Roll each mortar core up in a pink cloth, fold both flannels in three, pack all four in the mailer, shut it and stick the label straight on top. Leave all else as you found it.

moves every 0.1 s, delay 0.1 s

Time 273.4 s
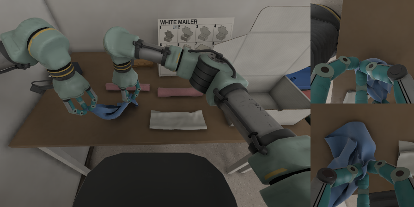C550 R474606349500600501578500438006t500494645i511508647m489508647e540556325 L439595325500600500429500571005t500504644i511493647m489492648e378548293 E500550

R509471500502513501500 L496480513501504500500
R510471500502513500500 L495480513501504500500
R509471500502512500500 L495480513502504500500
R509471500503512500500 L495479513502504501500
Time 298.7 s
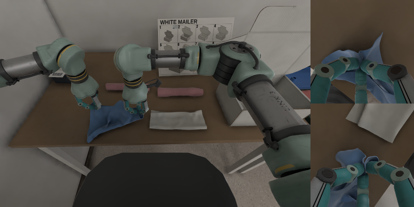C550 R483613336500600501489501401005t500494645i510508647m489507647e553551326 L436613341500600501511499599004t500506645i510492647m490492647e382552297 E500550

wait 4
R501499499
hold
R501496499 L501496499
R501486500501499500500 L500486498501499500500
R501476501502498500500 L500476497502498500500
R501470501 L500469497503497500500
R501468501502498501500 L500468497
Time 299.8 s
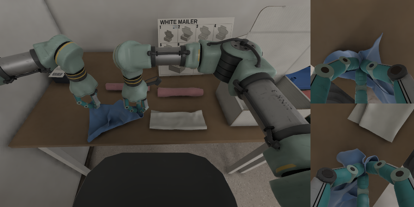C550 R483609336500600502490502400005t500494645i510508647m489507647e553548326 L436610341500600502510498599004t500506645i510492647m490492647e381550296 E500550

R500468502502497501500 L500468498502498501500
R500468502502497500500 L500469498502498501500
R500468503502497499500 L500469498502497500500
R500468503503498500500 L500468499502497500500
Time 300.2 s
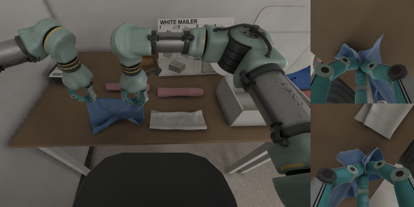C550 R483599337500600504494504400005t500494645i510508647m489507647e553540326 L436599341500600504507496600004t500505645i510492647m490492647e381544295 E500550

R500469503503498500500 L499468500503497500500
R500469504503498500500 L499469500503497500500
R500469506503497500500 L499469501503497500500
R499469506503497500500 L499469501503498500500
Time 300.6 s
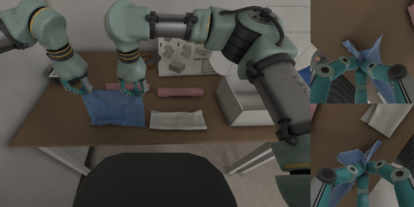C550 R483588339500600508496508400005t500494645i510508647m489507647e553532324 L435588341500600508503492600004t500505645i510492647m490492647e380539294 E500550

R499469506504497500500 L499469502504498500500
R498471506504498500500 L499471502504498500500
R499476505503498500500 L499475502503498500500
R499482504502498500500 L500481501502498500500
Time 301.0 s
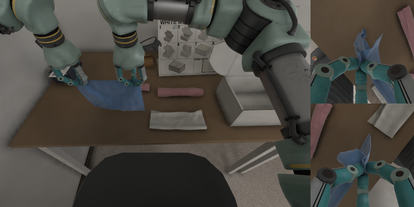C550 R482578342500599512500512401005t500494645i510508647m489507647e551525322 L434578342500599512501488599004t500505645i510492647m490492647e380533293 E500550

R500489502 L501489500
R501494500501500500500
hold
hold
